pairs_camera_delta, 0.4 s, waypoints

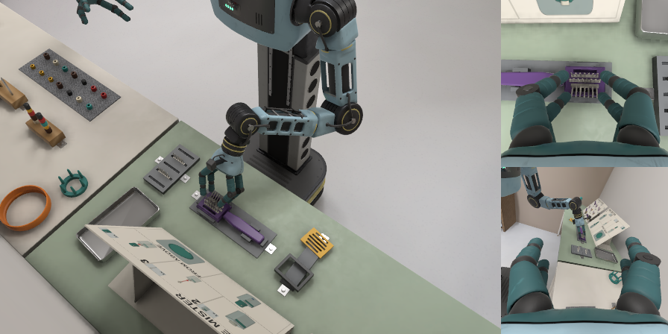R -397 -426 1236, 63 71 -32, -67 28 -69, 112, tips 19 -66 131, 19 66 131, -19 66 131, -19 -66 131. L -89 73 1172, -32 85 42, -79 -48 37, 42, tips 19 29 131, 19 -29 131, -19 -29 131, -19 29 131. Base. Camera 1920, -3 -56 -83

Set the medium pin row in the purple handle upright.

R: position x=+0 y=+0 z=+0 rotation rx=+0.0 ry=-0.1 rz=+0.0 | L: position x=-2 y=+0 z=-3 rotation rx=+4.1 ry=+2.9 rz=-2.1 grip=-1 thumb thumb_x=+0 thumb_y=+0 thumb_z=+0 index index_x=+0 index_y=+0 index_z=+0 middle middle_x=+0 middle_y=+3 middle_z=+0 ring ring_x=+0 ring_y=-3 ring_z=+0 | base forward=+0 left=+0 turn_left=+0.0
